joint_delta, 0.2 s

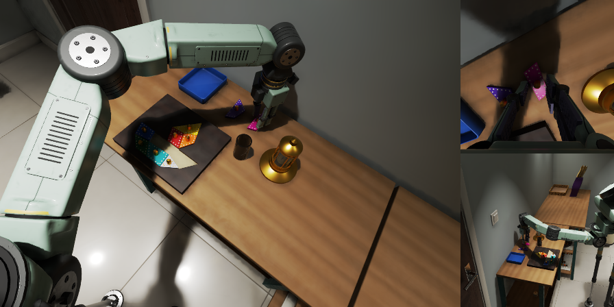R joints -10 107 99 76 71 86 -15, 761 -280 36, 0 0 -100, -75 -67 0, 33. Torso joints 558. Base. Camera 304 -237 603, 48 2 -88, 23 -97 10

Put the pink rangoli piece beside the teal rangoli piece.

R499497502504504494498489 B500500500
